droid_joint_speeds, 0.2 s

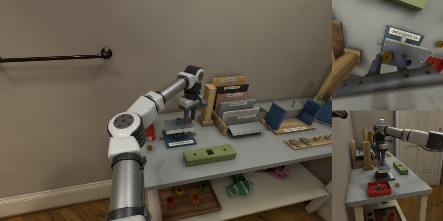R joints 9 98 83 60 86 100 98, 738 -414 906, -1 0 -100, -21 98 0, 35. Torso joints 528. Camera 250 -40 1340, 75 -38 -54, -45 -89 0

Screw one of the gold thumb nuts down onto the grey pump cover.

[0.04, -0.02, 0.00, -0.08, 0.01, 0.03, -2.10, 0.68, 0.007]
